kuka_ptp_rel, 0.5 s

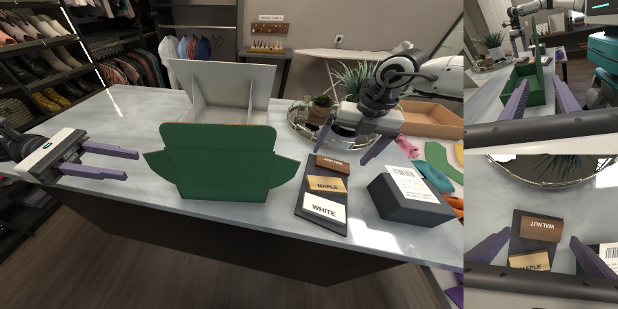R joints 114 54 -115 90 -81 82 58, 516 -345 75, 8 -4 -100, -42 -91 1, 126. L joints 80 81 -92 94 -12 77 -102, 398 244 157, -4 -98 -20, -100 5 -3, 50. Torso joints 381. Base. Head 0 45. Camera 152 0 433, 71 0 -70, 0 -100 0

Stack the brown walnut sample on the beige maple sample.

R: PTP_REL {A1 -5.47, A2 -0.24, A3 -1.12, A4 -1.32, A5 -2.77, A6 -5.43, A7 0.60}
L: PTP_REL {A1 0.02, A2 0.06, A3 -0.02, A4 0.05, A5 0.01, A6 0.00, A7 -0.02}
